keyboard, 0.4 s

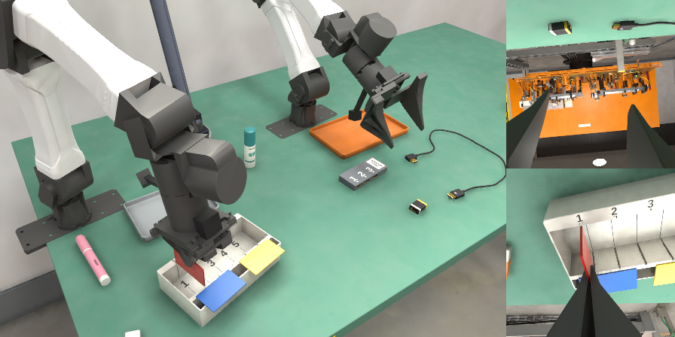R -95 520 434, 18 97 -18, 68 0 73, 1. L 313 485 735, 52 44 -73, 85 -27 45, 75. Camera 598, 1 62 79, 100 -1 0

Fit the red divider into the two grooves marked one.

R> a1 f8 i1 j1 x1
